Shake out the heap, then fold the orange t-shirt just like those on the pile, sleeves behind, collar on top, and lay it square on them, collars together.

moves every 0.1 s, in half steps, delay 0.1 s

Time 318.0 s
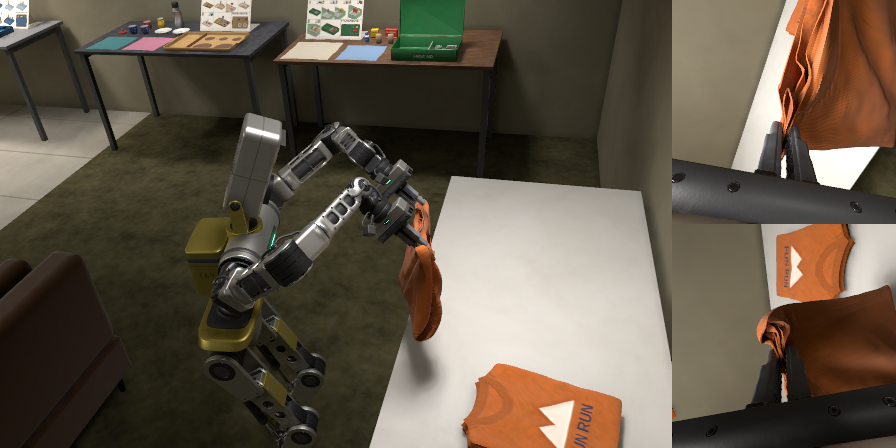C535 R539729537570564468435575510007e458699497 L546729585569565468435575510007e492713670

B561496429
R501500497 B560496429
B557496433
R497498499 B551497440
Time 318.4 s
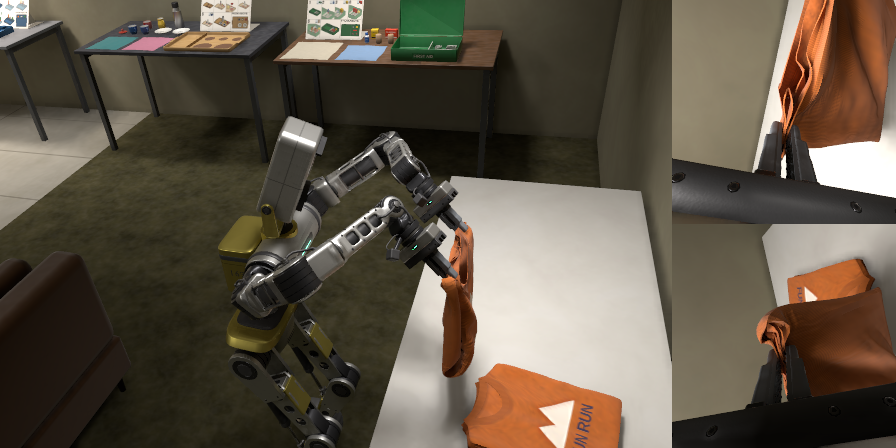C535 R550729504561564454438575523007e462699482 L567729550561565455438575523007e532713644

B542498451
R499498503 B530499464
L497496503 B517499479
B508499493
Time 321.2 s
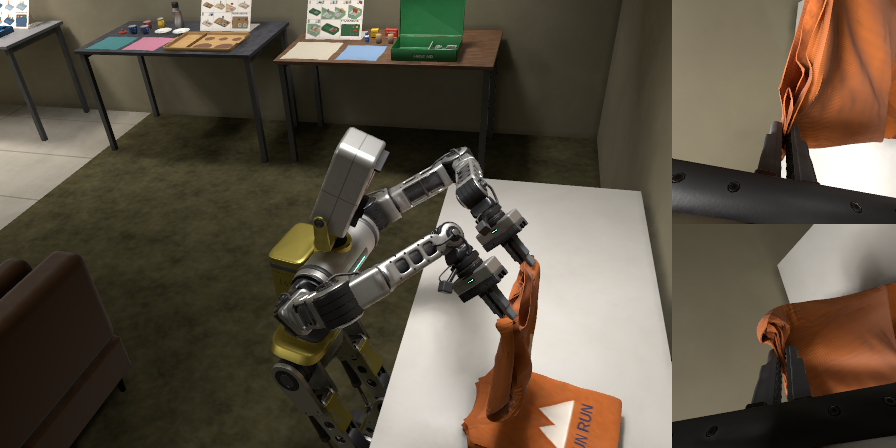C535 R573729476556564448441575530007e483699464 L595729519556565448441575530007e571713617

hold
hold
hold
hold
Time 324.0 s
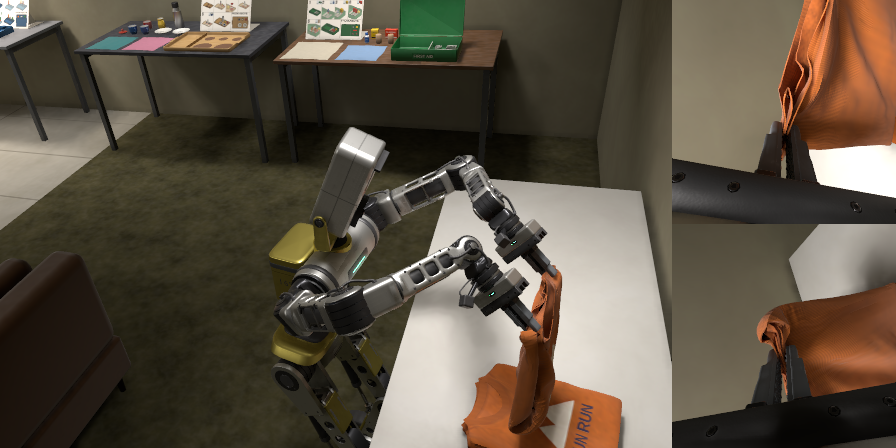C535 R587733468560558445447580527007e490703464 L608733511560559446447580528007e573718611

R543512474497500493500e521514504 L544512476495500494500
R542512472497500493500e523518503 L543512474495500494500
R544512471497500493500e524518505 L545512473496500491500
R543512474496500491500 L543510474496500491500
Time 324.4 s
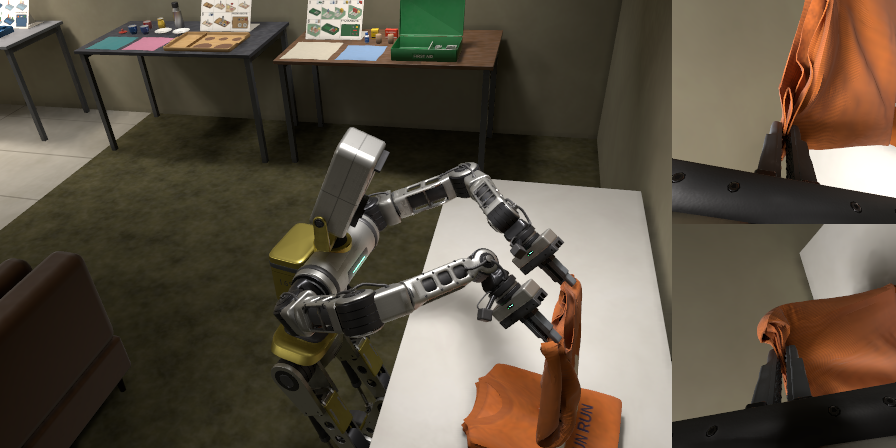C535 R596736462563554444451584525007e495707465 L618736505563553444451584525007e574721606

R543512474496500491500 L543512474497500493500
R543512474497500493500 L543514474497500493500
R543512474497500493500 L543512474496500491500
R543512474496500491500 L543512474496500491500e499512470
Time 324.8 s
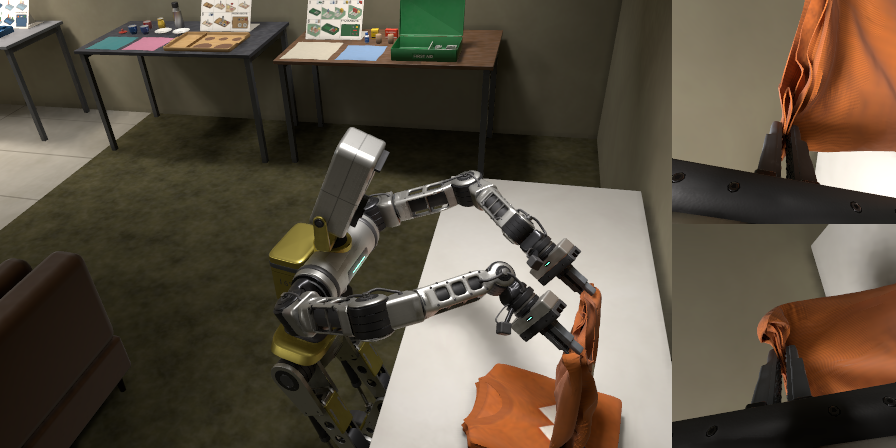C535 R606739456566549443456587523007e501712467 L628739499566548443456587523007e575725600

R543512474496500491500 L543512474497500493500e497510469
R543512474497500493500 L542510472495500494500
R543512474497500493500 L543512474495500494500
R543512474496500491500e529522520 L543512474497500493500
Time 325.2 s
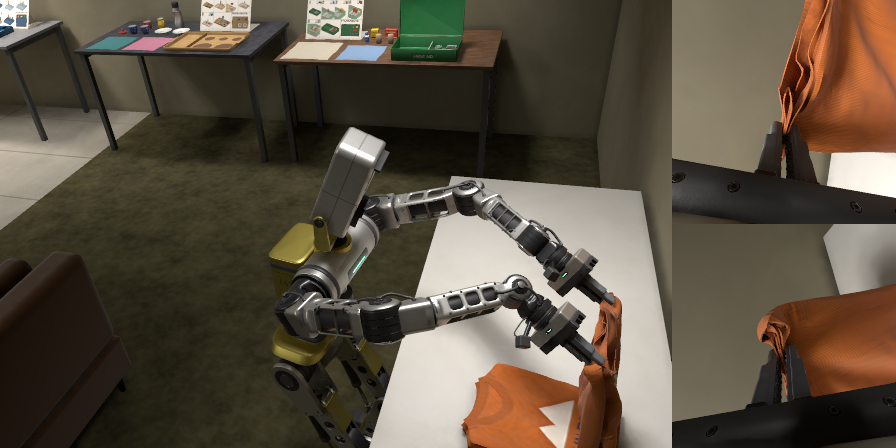C535 R615742451568544441460590521007e507718470 L637742494568544441460590520007e574728593

R539510476496500491500 L540510477496500491500
R524504485 L525506487
hold
hold
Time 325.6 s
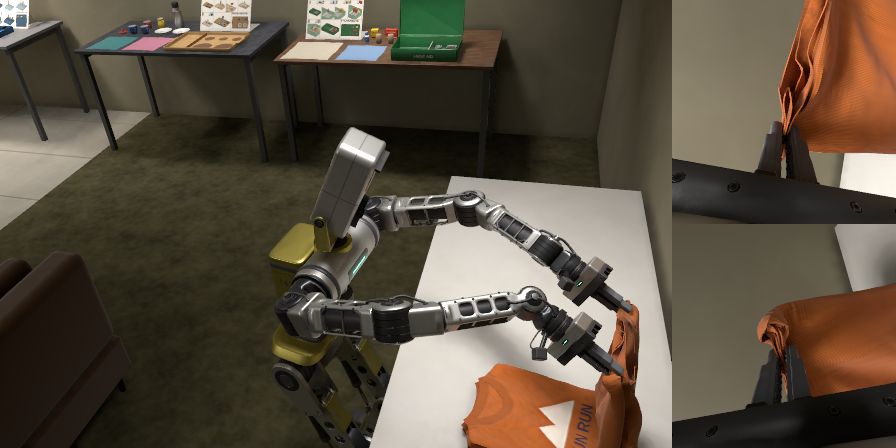C535 R621743447570540441464591519007e511721472 L643743490570540440464591519007e573731587

hold
L500500500
R500500500
L499500498
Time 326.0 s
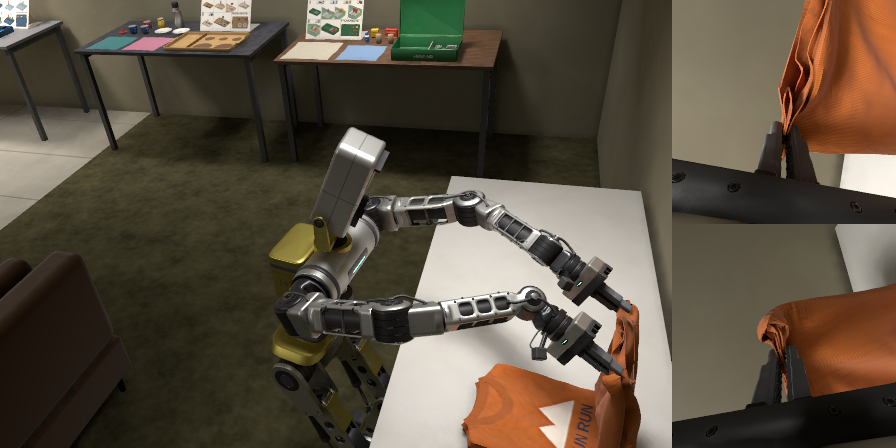C535 R621743447570540441464591519007e510721472 L643743490570540440464591519007e573731587

hold
L499500498
hold
hold
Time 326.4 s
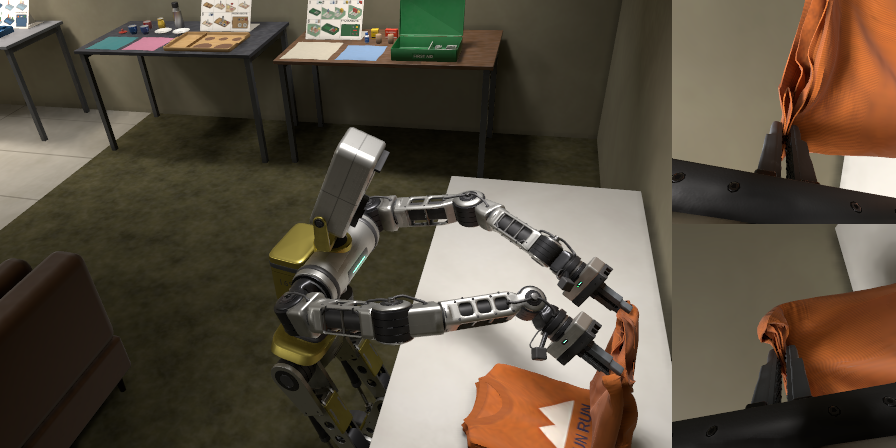C535 R621743447570540441464591519007e510721472 L643743490570540440464591519007e573731587

hold
hold
hold
hold
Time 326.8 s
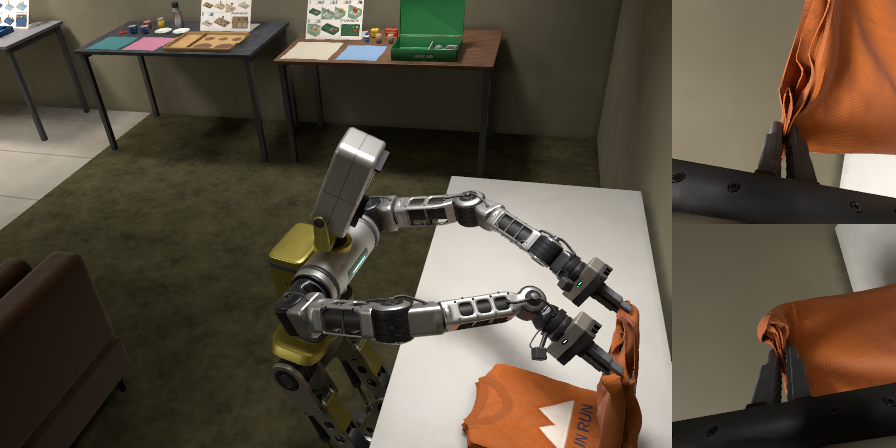C535 R621743447570540441464591519007e510721472 L643743490570540441464591519007e573731587

hold
hold
hold
hold
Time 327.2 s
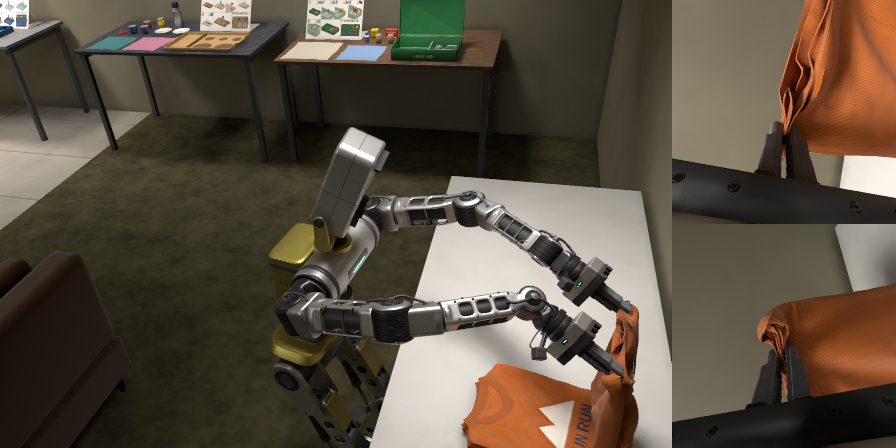C535 R621743447570540441464591519007e510721472 L643743490570540440464591519007e573731587

R506504499499500498500 L504504500
R510510498 L510510498499500498500
R512514497499500498500 L512516497
R512514497 L512514497499500498500
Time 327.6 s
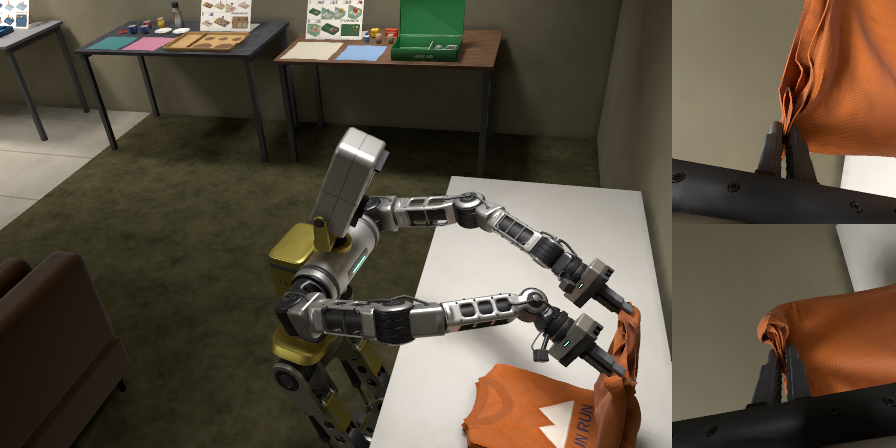C535 R622745447570539441464592519007e512722473 L644745490570539440464592518007e573732586

R512514497498500496500 L512512497
R511514500 L510514498499500498500
R503518501 L503518501
R495520502 L495520504
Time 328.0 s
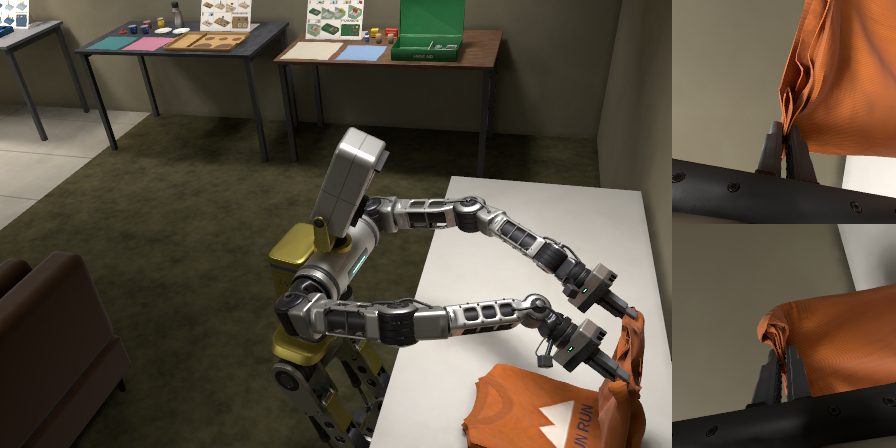C535 R624749447571538441466592518007e513725474 L646749489570538440465592518007e573734585

R491522504 L492520506
R491522504e493514484 L489522505
R484518507e489514476 L484520507
R474516512e482514469 L477516513
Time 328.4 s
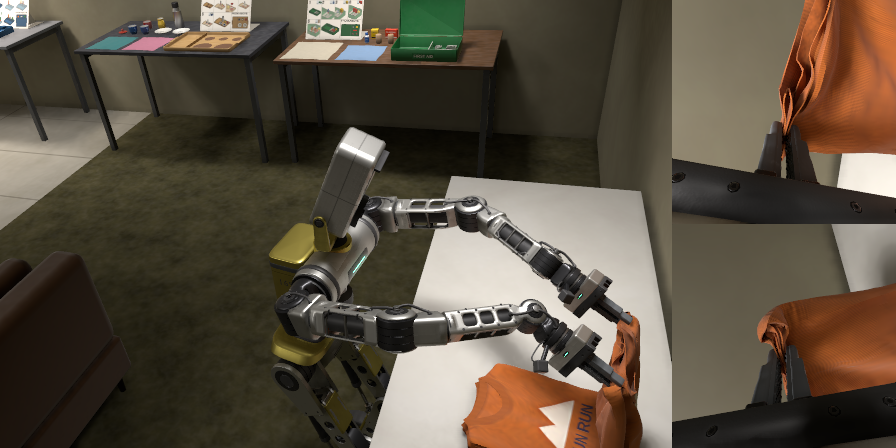C535 R622753448571538440465592518007e512727470 L643753490570538440465592518007e575736589

R472512515e482516469 L472512515
R472514515e483516472 L470514516
R472514515e484518474 L472516515
R472514515e484522474 L472516515e505498526
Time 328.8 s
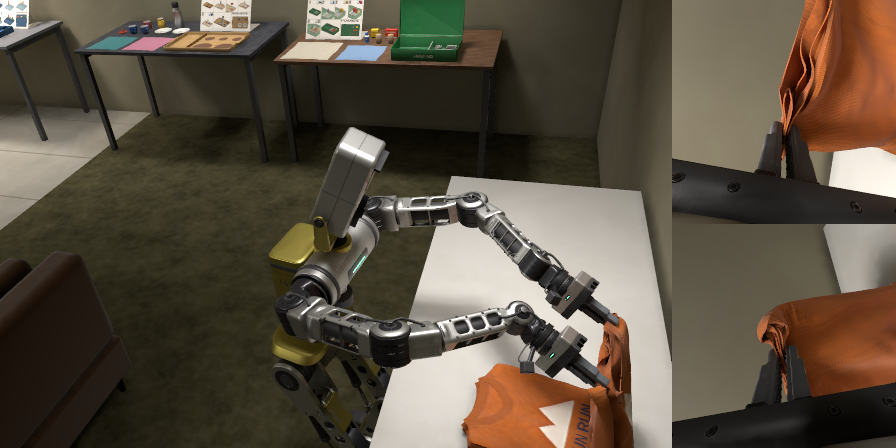C535 R616756451571538440466592518007e507730464 L637756494570538440465592518007e577737595

R470518516e485524476 L470516516
R468522517e482530475 L468518517
R467524515e483532477 L466524517
R467524515e484534479 L468524517
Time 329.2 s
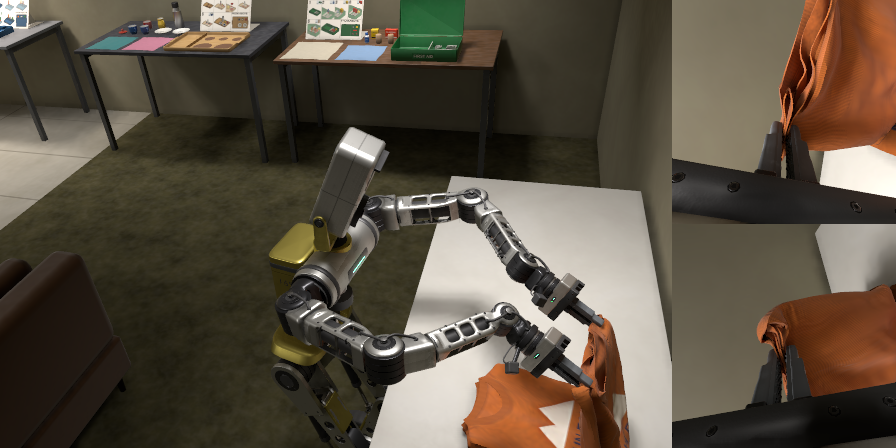C535 R609761455571538441466592518007e504737459 L630760497570538440465592518007e578737601

R466522517e482534480 L468522517
R466522517e486534484 L468522517
R468524517e487536486 L466524517
R468524517e487540486 L466524517
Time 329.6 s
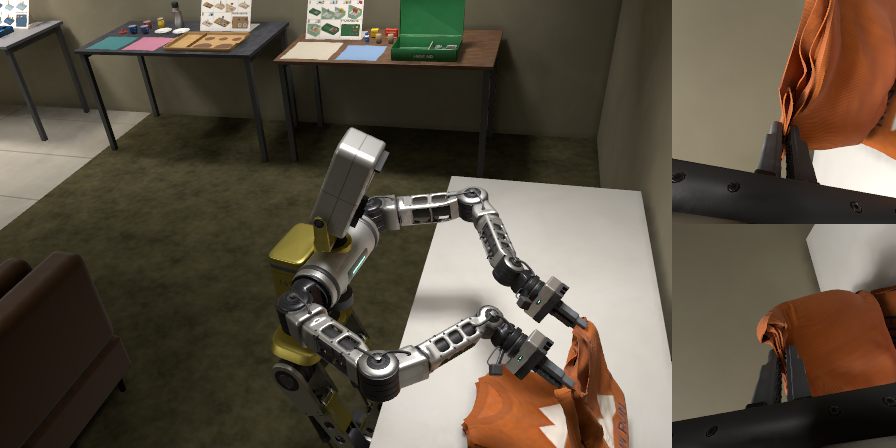C535 R602766459571538441466592518007e500744455 L623765501570538440465592518007e579740606

R467526515e485540487 L467526515e502508510
R467530515e485542491 L467530515e501516517
R469528514e485544491 L467530515499500498500e503520512
R470530516499500498500e487544495 L470530516
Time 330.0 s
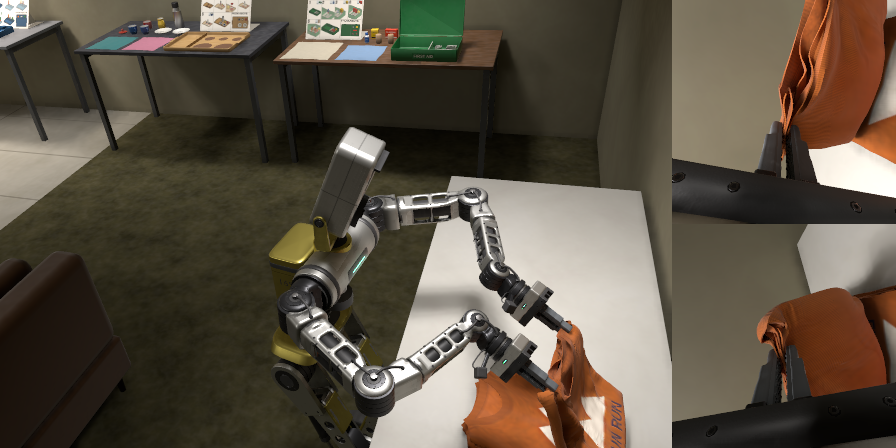C535 R594772462571538441465592518007e497753452 L616772504571538440466592518007e579743609

R468530517e485544496 L470530516
R468530517e484548498 L468530517
R470530516e485546500 L468530517
R469532514e483544501 L470532516
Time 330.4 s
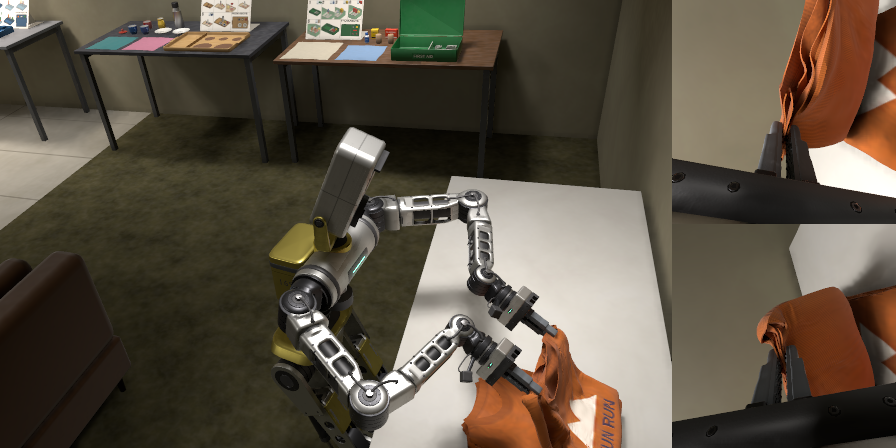C535 R588778466571538441466592518007e493763452 L609778508571537440466592517007e579747612

R471532513499500498500e482546504 L471532513
R472532515e483546506 L472532515499500498500
R473534514499500498500e484546509 L473534514
R473534514e480548509 L473536514
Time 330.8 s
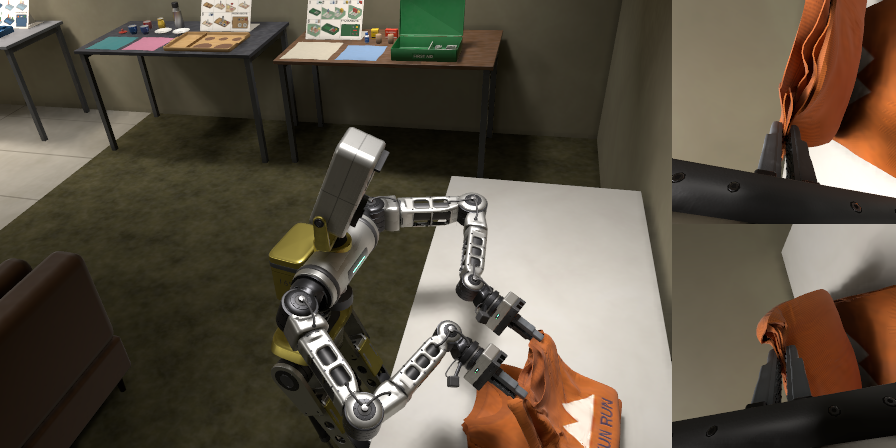C535 R581785469571537440467593517007e489773453 L603785511571537440467593517007e579751613

R473534514499502498500e479550512 L473534514499500498500
R473534514e479546512 L473534514
R474534516499500498500e477544513 L473534514
R473534514e473544514 L473534514
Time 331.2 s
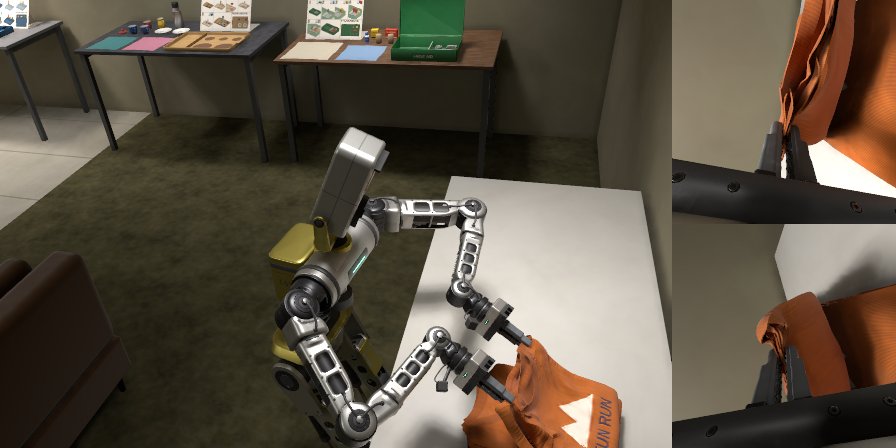C535 R575793472571536440468593517007e485783455 L597793514571536440468593517007e579756614

R476534511499500498500e474542516 L475534513
R478532510e474540516 L478532510499500498500
R481532511e473540519 L480532509
R481532511e474538520 L480530509
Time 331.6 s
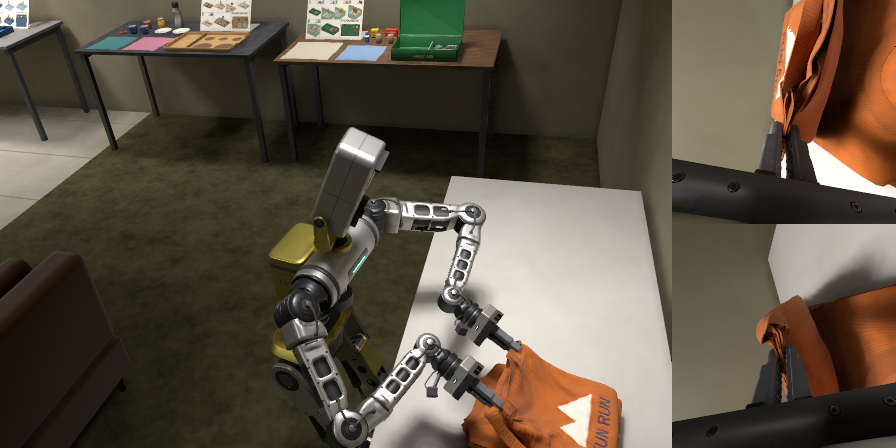C535 R571800474572535440468593517007e479792459 L592800517571535440468593517007e578761615

R480532509e472538521 L480532509
R480532509e471536522 L480532509
R480530509e471534522 L480532509
R483528510e471530524 L483528510
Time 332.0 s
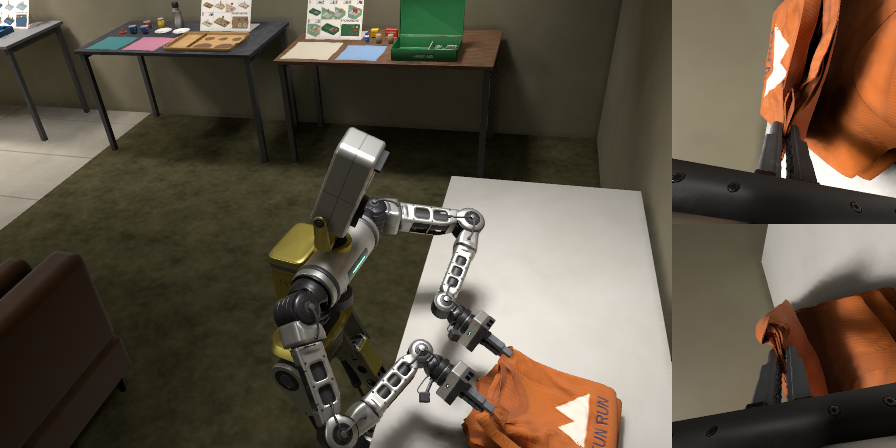C535 R566807476572535440468593517007e472800463 L588807519572535440468593517007e577766615

R490518507e482520515 L489518505
R496506502e494506505 L496506502
hold
hold
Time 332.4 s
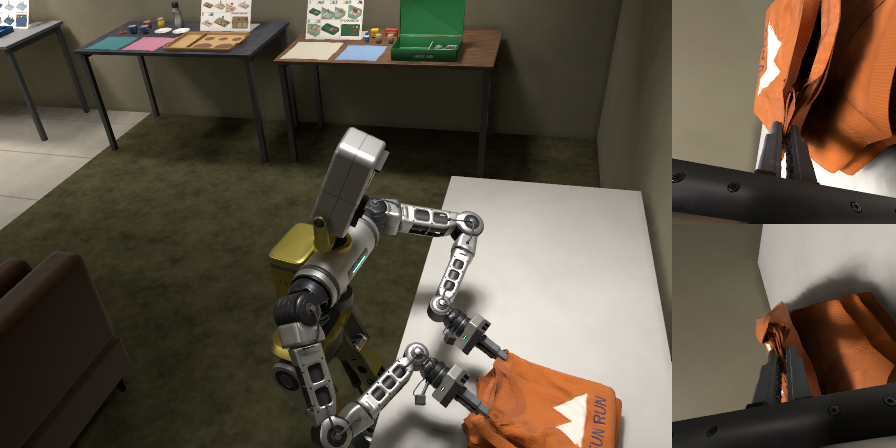C535 R565809477572535440468593517007e470802465 L586809519572535440468593517007e576767615

hold
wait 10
R498502501 L498502501
R493512503e488514512 L493512503
R488524508e478526523 L488524508
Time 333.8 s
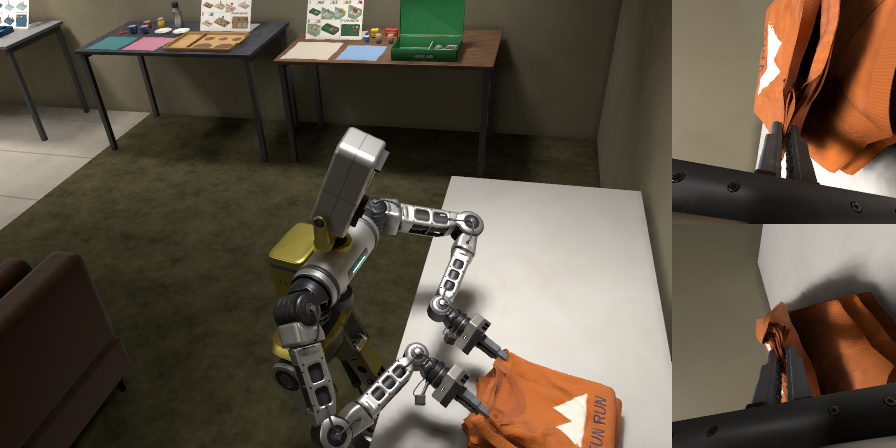C535 R564810477572535440468593517007e469803466 L586810520571535440468593517007e576768615

R486528508e473528528 L486528508
R488526508e471526528 L486528508
R490524507e476522524 L488526508
R489522505e480516518 L492522506
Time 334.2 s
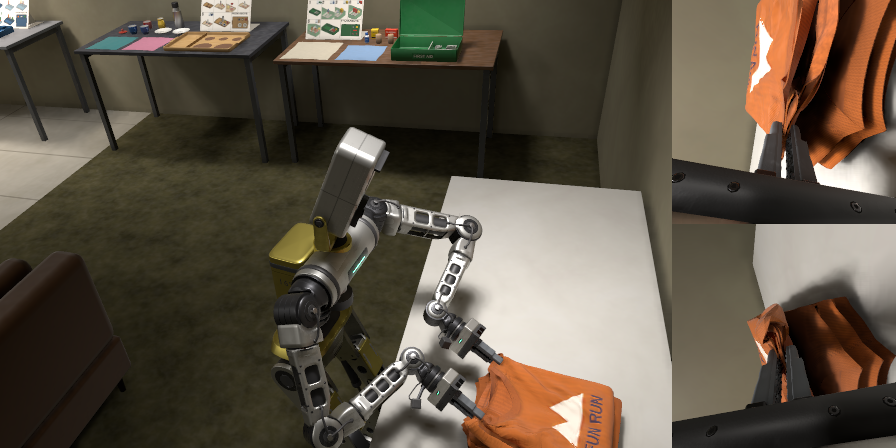C535 R562816479572535440468593517007e463809472 L583816521572535440468593517007e575772615

R491520504e481512517 L493518503
R492518506e483512516 L491518504
Re491508509
R498504501 L498504501
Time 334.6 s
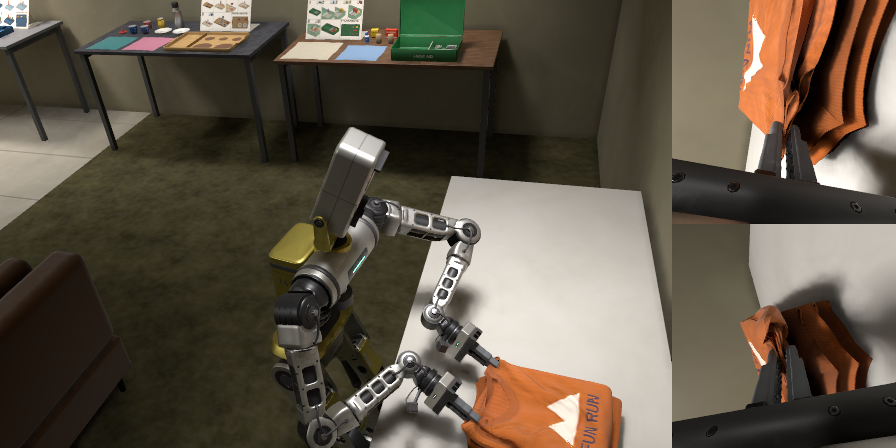C535 R560820480572535440468593517007e460811475 L582820522572535440468593517007e574774614

hold
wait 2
R500500500500500500516 L500500500500500500516
Re495504509
R497504499 L498500501
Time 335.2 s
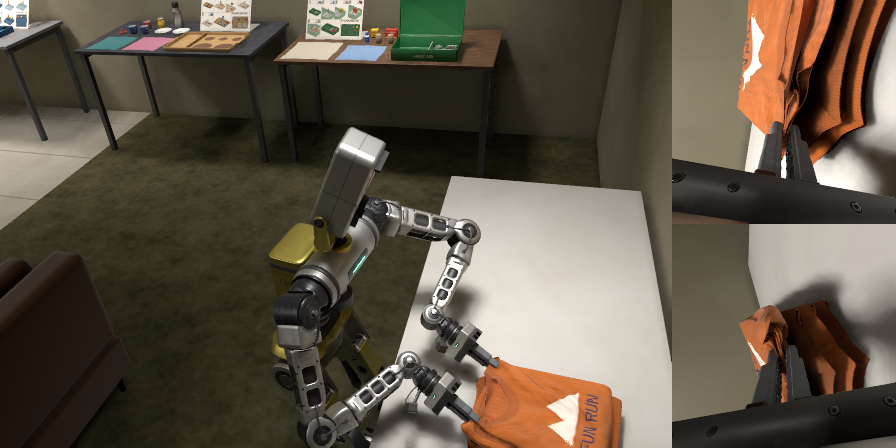C535 R560819480572535440469594516023e460811475 L582819522572535440468593516007e574774614

hold
hold
hold
R498502501e497506508 L500502500
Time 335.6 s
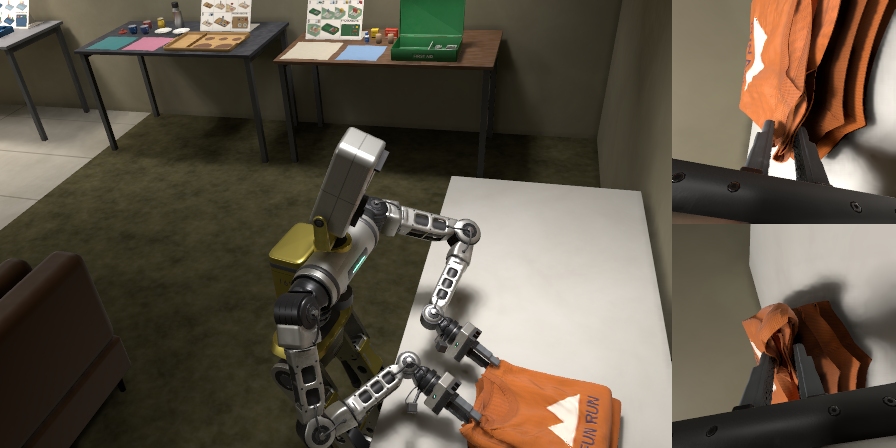C535 R560819480572535440469593517023e460811476 L582819522572535440468593516023e574774614

Re495508513
hold
L500500500
R495500504 L496500502
